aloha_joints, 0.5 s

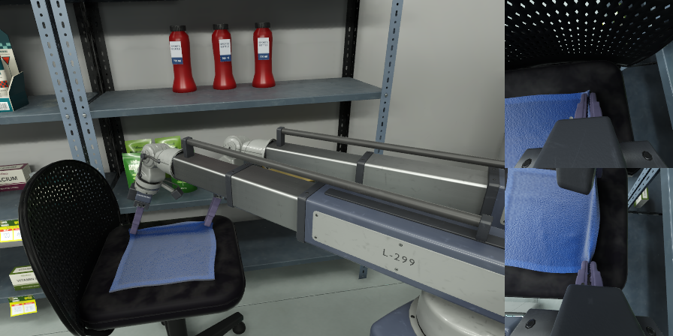R joints -48 202 205 16 -72 -42, 588 531 506, 1 40 -92, 100 -3 0, 4. L joints 42 150 156 -15 -71 49, 592 738 505, 7 40 -92, 100 -4 6, 4. Torso joints 235. Camera -247 513 1028, 91 -13 -40, -15 -99 -3
[0.733, 0.150, 0.156, -0.262, -1.244, 0.853, 0.05, -0.846, 0.202, 0.205, 0.276, -1.255, -0.740, 0.04, 0.235]

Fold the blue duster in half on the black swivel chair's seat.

[0.767, 0.102, 0.108, -0.407, -1.021, 0.891, 0.00, -0.871, 0.159, 0.161, 0.459, -1.060, -0.791, 0.00, 0.235]
